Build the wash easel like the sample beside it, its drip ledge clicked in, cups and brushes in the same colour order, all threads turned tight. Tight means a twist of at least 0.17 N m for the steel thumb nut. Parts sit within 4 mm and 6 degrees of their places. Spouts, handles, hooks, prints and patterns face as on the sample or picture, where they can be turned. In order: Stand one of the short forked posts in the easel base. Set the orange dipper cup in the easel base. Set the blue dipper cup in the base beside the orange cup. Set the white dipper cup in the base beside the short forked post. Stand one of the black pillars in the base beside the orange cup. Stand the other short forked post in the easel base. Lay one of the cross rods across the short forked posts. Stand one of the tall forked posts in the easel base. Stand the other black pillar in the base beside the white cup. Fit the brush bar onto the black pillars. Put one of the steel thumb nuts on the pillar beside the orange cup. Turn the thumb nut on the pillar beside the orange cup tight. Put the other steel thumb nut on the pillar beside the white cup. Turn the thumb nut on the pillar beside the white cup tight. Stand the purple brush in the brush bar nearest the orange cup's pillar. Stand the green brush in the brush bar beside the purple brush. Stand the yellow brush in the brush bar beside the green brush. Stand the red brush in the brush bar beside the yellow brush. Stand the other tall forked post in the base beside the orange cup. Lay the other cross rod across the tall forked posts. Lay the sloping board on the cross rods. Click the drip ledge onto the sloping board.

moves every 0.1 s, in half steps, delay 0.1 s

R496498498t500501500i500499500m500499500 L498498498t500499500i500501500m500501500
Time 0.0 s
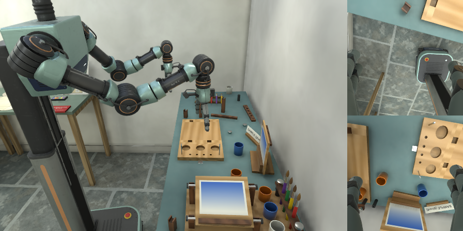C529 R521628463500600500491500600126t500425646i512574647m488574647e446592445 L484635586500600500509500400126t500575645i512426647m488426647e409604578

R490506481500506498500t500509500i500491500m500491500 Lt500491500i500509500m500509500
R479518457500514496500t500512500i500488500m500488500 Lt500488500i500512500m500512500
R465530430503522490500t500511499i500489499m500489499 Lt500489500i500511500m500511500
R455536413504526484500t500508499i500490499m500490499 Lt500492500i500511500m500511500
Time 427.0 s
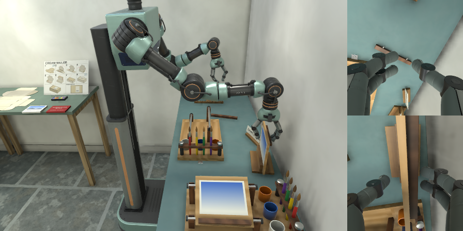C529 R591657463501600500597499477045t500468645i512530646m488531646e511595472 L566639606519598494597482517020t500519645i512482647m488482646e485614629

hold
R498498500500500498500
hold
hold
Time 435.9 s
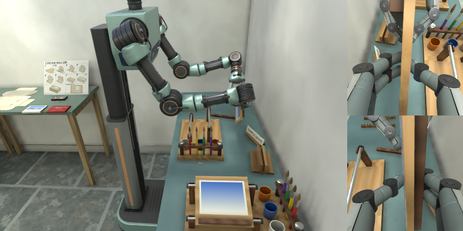C529 R574641516514561578599498485002t500492645i512511646m488511646e487614479 L577637533492565425400499510001t500510644i512491646m488491646e503612588

Rt500498500i500503500m500503500
Rt500498500i500504500m500504500
Rt500491500i500508500m500508500
Rt500480499i500516500m500515500
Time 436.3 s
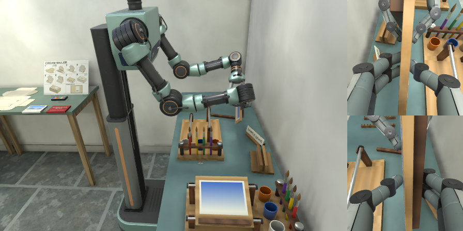C529 R574640516514561578599498485008t500489645i512514646m488514646e487614479 L577637533492566425400499510001t500510644i512492646m488491646e503612588

Rt500481500i500516501m500515500
Ri500510500
Ri500504500
hold
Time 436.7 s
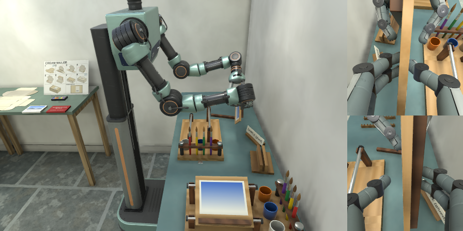C529 R574640516514561578599497485044t500469645i512530646m488530647e487614479 L577637533492566425400499510001t500510644i512492646m488491646e503612588

hold
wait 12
R495490490
R493474471
R489462453 Lt500471482i500527484
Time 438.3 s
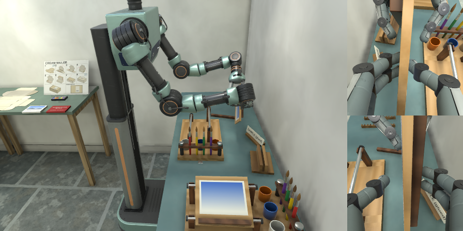C529 R574640515514561578599497485045t500468645i512531646m488531647e487614478 L577637533492566425400499510001t500510644i512492646m488491646e503612588

R489456445
R487456445
R489458451
R490468463
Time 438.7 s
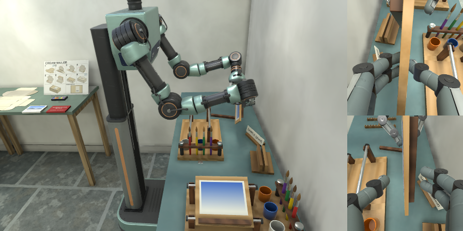C529 R572631504514561578599497485046t500468645i512531646m488531647e487613470 L577637533492566425400499510001t500510644i512492646m488491646e503612588

R494482482
hold
hold
hold
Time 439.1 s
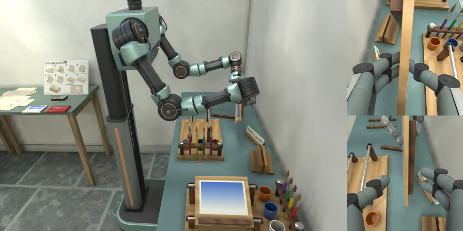C529 R572628500514561578599497485046t500468645i512531646m488531647e487612465 L577637533492566425400499510001t500510644i512492646m488491646e503612588

hold
hold
R498498502
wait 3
R484484479 L477480508493494507500
R469470453 L455462514487488513500
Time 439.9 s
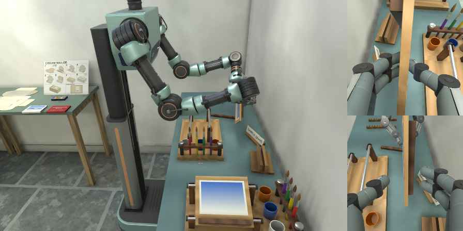C529 R572628500514561578599498485046t500468645i512531646m488531647e487612465 L577637533492566425400499510001t500510644i512492646m488491646e503612588

R455456428 L434452520484482520500
R448450417 L424448523480480524500
R446448415 L422456526478480526500
R450446414 L428466523477482528500t500472483i500528484
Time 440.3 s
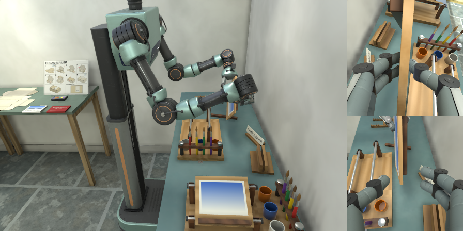C529 R564621487514561578599497485046t500468645i512531646m488531647e481611451 L566629536494557418401488499001t500510644i512492646m488491646e493617594

R452448416 L434480522477484530500
R452450418 L438490522479484530500
R457454428 L438500522479484530500
R465464447 L441508518479486530500
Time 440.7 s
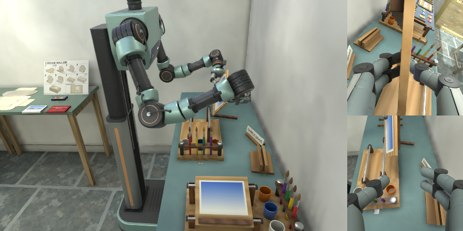C529 R554610470514561578599497484046t500468645i512531646m488531647e471602430 L552624541495542410406467490001t500510644i512492646m488491646e479621604

R479478472 L444522519479488530500
R491492491 L448532519479488530500
L452546519477488532500
L453556516477490534500
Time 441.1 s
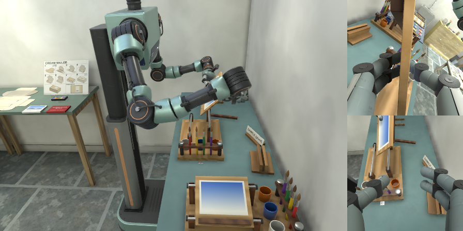C529 R550605462514561578599497485046t500468645i512531646m488531647e466595421 L541628544496528404417446487001t500510645i512492646m488491646e465621613

L455564516479492532500
L457570514479494532500
L459574512479494532500
L459580512479496534500
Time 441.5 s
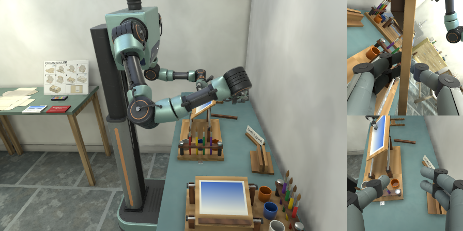C529 R550606462514561578599498485046t500468645i512531646m488531647e467595422 L532640547498512401433426492001t500510645i512492646m488491646e455620616

L465580511481496534500
L473572509483498530500
L480562506486498523500
L490546503491500515500
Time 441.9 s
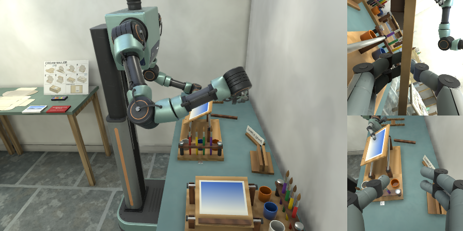C529 R550606462514561578599497485046t500468645i512531646m488531647e467595422 L525656549500498400452412502001t500510645i512492646m488491646e455621613

L496524502i500529483
L498506502
R496498502
hold
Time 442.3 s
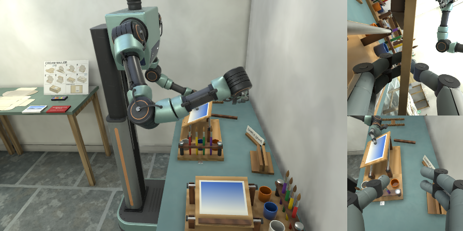C529 R550606462514561578599498485046t500468645i512531646m488531647e467595422 L524662549500494400458409506001t500510645i512492646m488491646e458622611

hold
hold
L500508500498496502500
L504516498496492502500
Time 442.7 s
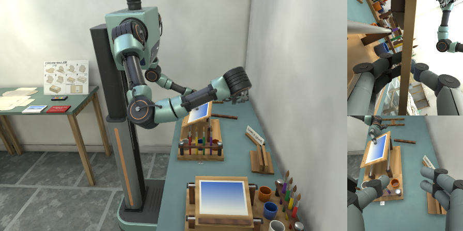C529 R550606462514561578599498485046t500468645i512531646m488531647e466595422 L524662549500494400458409505001t500510645i512492646m488491646e458622611

L504520498494490503500
L506520497494492503500
L506520499
R498498502 L508520499
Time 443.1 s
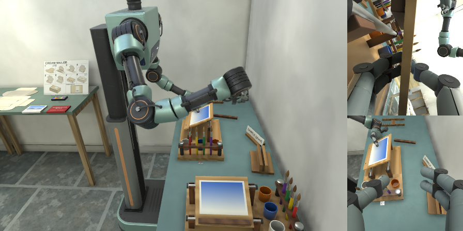C529 R550606462514561578599497485046t500468645i512531646m488531647e466595422 L525667549506491401460409506001t500510645i512492646m488491646e460622609

L508522501500498500500
L508520499
L500516500
L494510501
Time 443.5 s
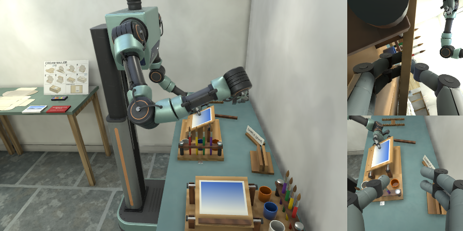C529 R550606462514561578599498485046t500468645i512531646m488531647e467595422 L527672548507491401460409505001t500510645i512492646m488491646e465622608

L492504503
hold
hold
hold
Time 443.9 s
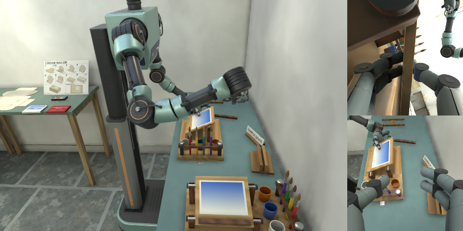C529 R550606462514561578599497485046t500468645i512531646m488531647e467595422 L527672548507491401460409505001t500510645i512492646m488492645e465622607

Lt500485493i500515493m500512495
L498500502t500499500i500501500m500501500
Lt500501500i500499500m500499500
Lt500502500i500497500m500497500
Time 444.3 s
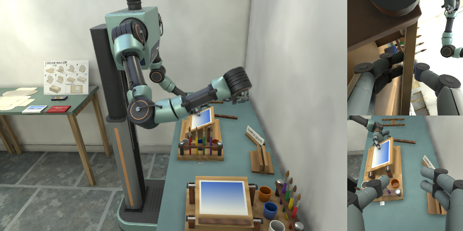C529 R550606462514561578599498485046t500468645i512531646m488531647e467595422 L527673549507491401460409505004t500512646i512491647m488491646e465622607

Lt500503499i500496499m500496499
Lt500505499i500492500m500494500
Lt500505500
Lt500503500m500496501
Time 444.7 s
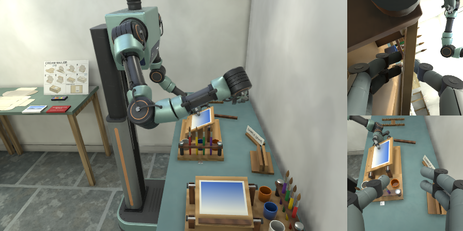C529 R550606462514561578599498485046t500468645i512531646m488531647e467595422 L527673549507491401460409505014t500516645i512485646m488486646e466622607

hold
hold
L499498512500502500500m500499500
L499496528502504500500
L500498544
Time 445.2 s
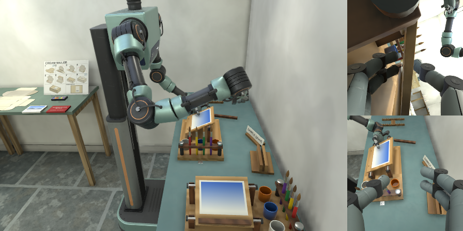C529 R550606462514561578599497485046t500468645i512531646m488531647e467595422 L527673550506491401460409506019t500518645i512482647m488483646e466622608

L499500550502504498500
L501500552502504498500
L501500550502506498500
L501500548502504498500
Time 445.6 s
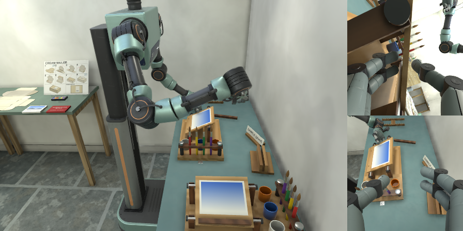C529 R550606462514561578599498485046t500468645i512531646m488531647e467595422 L527673559504493400459409505019t500518645i512482647m488483646e468621613

L502500546502504498500
L499500536
L500500518
L496500504500502500500
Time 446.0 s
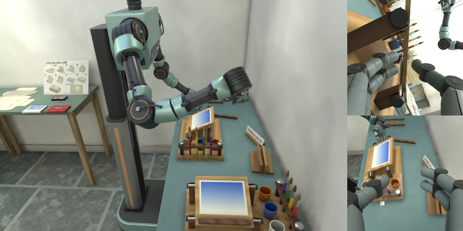C529 R550606462514561578599498485046t500468645i512531646m488531647e467595422 L527673567501494400458409505019t500518645i512482647m488483646e471620618

L498498500
hold
L503498512506500501500t500505501i500496500m500495501
L511498529516500502500
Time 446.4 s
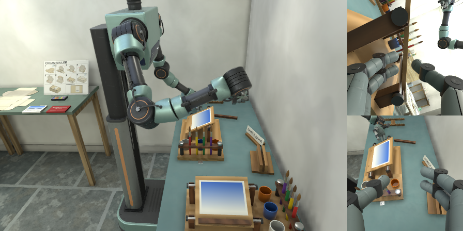C529 R550606462514561578599498485046t500468645i512531646m488531647e467595422 L527673568500494400458409505019t500518645i512482647m488483646e472620618

L517498549526500504500t500504500m500496500
L521498556532500501500
L524498562536500499500
L526498564538500496500
